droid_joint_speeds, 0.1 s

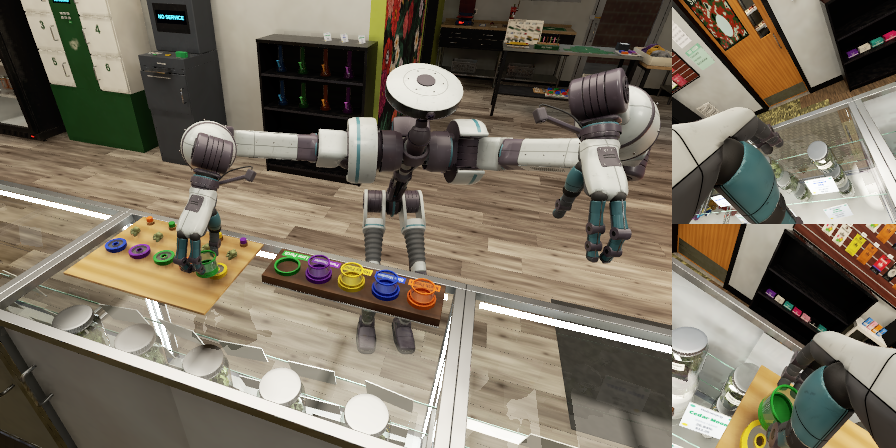R joints -6 97 60 103 76 -77 38, 697 -596 82, 0 -1 -100, 94 -33 0, 46, tips 21 23 153, 31 89 154, 5 89 154. L joints 146 39 -73 87 76 -95 45, 832 172 264, 0 0 -100, -100 0 0, 119, tips 21 14 152, 30 -130 154, 6 -130 154. Torso joints 281. Base. Camera 1462 -301 678, -84 2 -54, 1 100 2

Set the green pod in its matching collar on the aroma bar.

[-0.36, 0.06, 0.48, 0.46, -0.06, -0.25, 0.50, 0.74, 0.000, 0.000, 0.000, 0.000, 0.000, 0.000, 0.000, 0.000, 0.000, -0.01, 0.00, 0.00, 0.00, 0.00, 0.00, 0.00, 0.00, 0.000, 0.000, 0.000, 0.000, 0.000, 0.000, 0.000, 0.000, 0.000, 0.003, 0.000, 0.000, 0.00]
